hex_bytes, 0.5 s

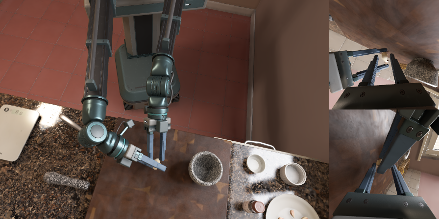R 20 704 113, 78 56 -27, 51 -83 -24, 44. L 15 700 141, 0 55 -84, 86 42 28, 34. Camera 796, 6 91 42, 100 -6 0

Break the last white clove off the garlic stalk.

80080080080080080091D8007FD8597F1830800945
